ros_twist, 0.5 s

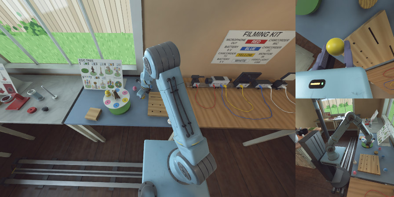R 530 239 154, 10 16 -98, 86 -51 0, 39. Base. Head 2 53. Camera 14 187 776, 61 2 -80, 4 -100 0

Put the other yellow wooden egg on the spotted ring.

twist: {linear: {x: -0.029, y: 0.145, z: 0.040}, angular: {x: 0.53, y: -0.29, z: 0.01}}
gripper: {position: 0.030}
cmd_vel: {linear: {x: 0.000, y: 0.000}, angular: {z: 0.000}}
head: {pan: 0.00, tilt: 0.00}
